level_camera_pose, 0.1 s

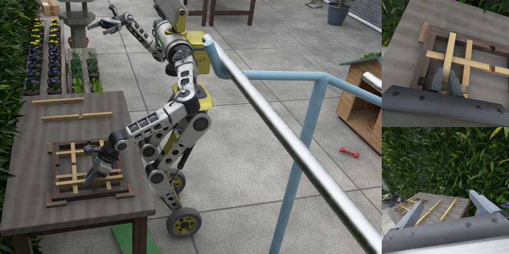R -426 746 2037, -60 7 -80, -79 6 60, 110. L -311 1014 1168, -57 81 -15, -27 -1 96, 15. Base. Camera 1047, 4 54 84, 100 -8 0
R393687759440507420421506560110 L422754542443581485473499596015 B500500500

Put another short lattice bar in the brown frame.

L421754542444581485473499596000
